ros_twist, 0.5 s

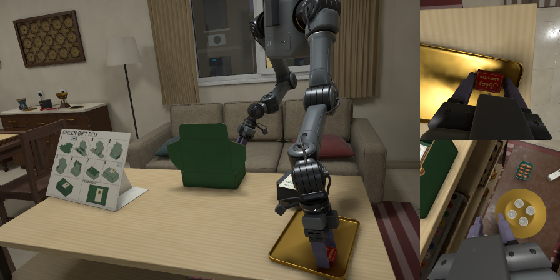R 267 -102 53, 51 -1 -86, -2 -100 0, 36. L 332 691 20, -14 15 -98, 74 67 0, 67. Base. Camera 745 1258 545, -23 -93 -29, -96 27 -10

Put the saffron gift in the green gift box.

right_twist: {linear: {x: 0.000, y: 0.000, z: 0.000}, angular: {x: 0.00, y: 0.00, z: 0.00}}
right_gripper: {position: 0.036}
left_twist: {linear: {x: 0.000, y: 0.000, z: 0.000}, angular: {x: 0.00, y: 0.00, z: 0.00}}
left_gripper: {position: 0.059}
cmd_vel: {linear: {x: 0.000, y: 0.000}, angular: {z: 0.000}}
